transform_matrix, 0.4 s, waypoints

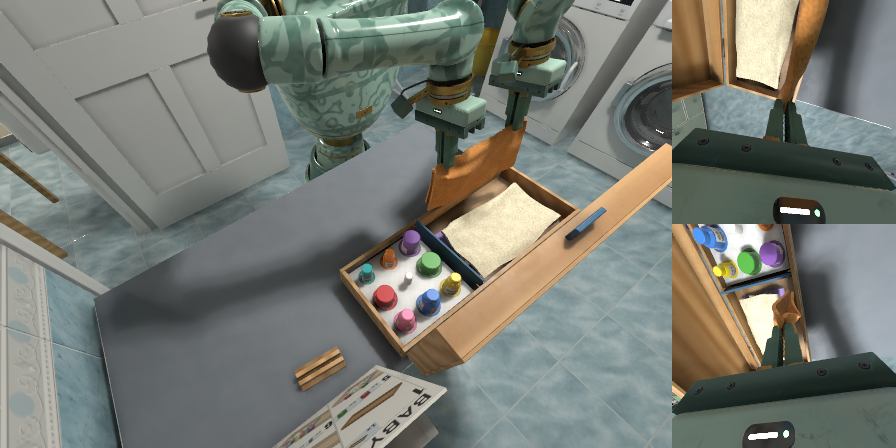R 524 -84 1007, 21 1 -98, -98 1 -21, 5. L 530 101 1004, 20 0 -98, -98 -1 -20, 5. Base. Camera 790 -471 1422, -52 27 -81, 56 83 -8
right matrix: -0.005 -0.977 0.212 0.524 -1.000 0.006 0.005 -0.084 -0.006 -0.212 -0.977 1.007; gripper: 0.005
left matrix: 0.008 -0.980 0.199 0.530 -1.000 -0.007 0.005 0.101 -0.003 -0.200 -0.980 1.004; gripper: 0.005
base: 0.000 0.000 0.000

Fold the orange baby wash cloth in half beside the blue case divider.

right matrix: 0.001 -0.948 0.319 0.596 -1.000 0.001 0.006 -0.080 -0.006 -0.319 -0.948 1.008; gripper: 0.000
left matrix: 0.010 -0.951 0.309 0.600 -1.000 -0.006 0.013 0.106 -0.010 -0.309 -0.951 1.006; gripper: 0.002
